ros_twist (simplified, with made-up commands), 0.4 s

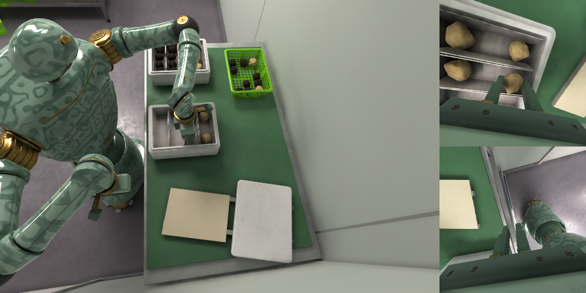R 427 -206 159, 1 0 -100, -87 -50 -1, 14. L 524 99 92, 16 -5 -99, 49 -86 13, 39. Base. Camera 720 -266 921, -8 41 -91, 92 38 9

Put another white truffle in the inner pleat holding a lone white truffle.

right_twist: {linear: {x: 0.000, y: 0.000, z: 0.000}, angular: {x: 0.00, y: 0.00, z: 0.00}}
right_gripper: {position: 0.014}
left_twist: {linear: {x: 0.004, y: -0.001, z: -0.033}, angular: {x: 0.00, y: 0.00, z: 0.00}}
left_gripper: {position: 0.037}
cmd_vel: {linear: {x: 0.000, y: 0.000}, angular: {z: 0.000}}
